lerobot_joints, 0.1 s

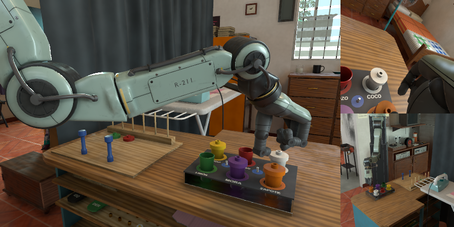R joints 17 19 87 12 -66 -14, 702 -128 125, 6 3 -100, 100 -6 6, 21, tips 22 27 130, 23 82 131, 8 54 83, -14 48 76. Torso joints 710. Base. Camera 251 -484 349, 42 87 -23, 90 -44 -1
{"j1.pos": 17.1, "j2.pos": 18.8, "j3.pos": 86.6, "j4.pos": 11.6, "j5.pos": -66.5, "j6.pos": -14.0, "grip.pos": 18, "thumb_x.pos": 21.8, "thumb_y.pos": 27.4, "thumb_z.pos": 129.8, "index_x.pos": 22.7, "index_y.pos": 82.1, "index_z.pos": 130.8, "middle_x.pos": 8.4, "middle_y.pos": 53.6, "middle_z.pos": 83.3, "ring_x.pos": -13.7, "ring_y.pos": 48.2, "ring_z.pos": 75.6, "t1.pos": 710.1, "forward.pos": 0.0, "left.pos": 0.0, "turn_left.pos": 0.0}

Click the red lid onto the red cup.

{"j1.pos": 13.7, "j2.pos": 16.1, "j3.pos": 91.1, "j4.pos": 7.9, "j5.pos": -67.4, "j6.pos": -7.5, "grip.pos": 17, "thumb_x.pos": 21.8, "thumb_y.pos": 29.4, "thumb_z.pos": 128.8, "index_x.pos": 22.3, "index_y.pos": 83.3, "index_z.pos": 131.1, "middle_x.pos": 7.4, "middle_y.pos": 53.2, "middle_z.pos": 88.4, "ring_x.pos": -13.7, "ring_y.pos": 48.9, "ring_z.pos": 78.8, "t1.pos": 710.1, "forward.pos": 0.1, "left.pos": 0.0, "turn_left.pos": 0.0}
